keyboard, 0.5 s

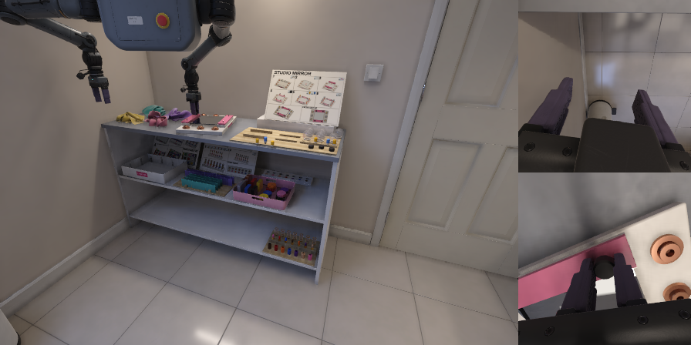R -406 353 1605, 0 100 0, 35 0 94, 25. L -850 248 1393, 0 100 0, 86 0 -52, 76. Base. Camera 1239, 0 44 90, 100 -1 0

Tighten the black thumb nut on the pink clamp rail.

R> e59 x25
